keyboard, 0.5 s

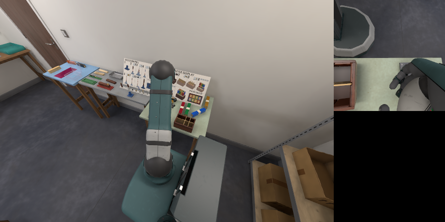R 34 731 625, 56 80 23, -74 60 -31, 21, tips 16 20 107, 17 69 108, 6 43 74. Base. Head -64 50. Camera 855, 0 77 64, 100 0 0

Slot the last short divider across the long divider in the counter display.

> a101 f21 w51 q32 x19 thumb 1 9 0 index 1 -7 0
